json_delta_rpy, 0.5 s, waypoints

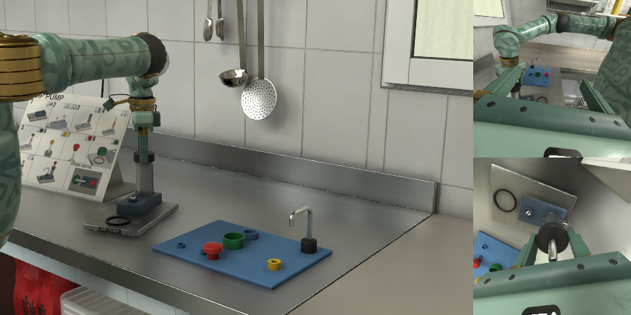R 551 -58 156, 0 0 -100, 69 72 0, 53. L 399 149 351, -5 -100 -7, -99 6 -12, 110. Base. Camera -638 -1153 546, 80 54 -24, 56 -83 1

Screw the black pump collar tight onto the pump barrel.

{"right": {"position": {"x": 0.2, "y": -1.7, "z": 0.2}, "rotation": {"roll": 0.0, "pitch": 0.0, "yaw": -58.9}, "grip": 0.43}, "left": {"position": {"x": -0.3, "y": -0.6, "z": 0.1}}}
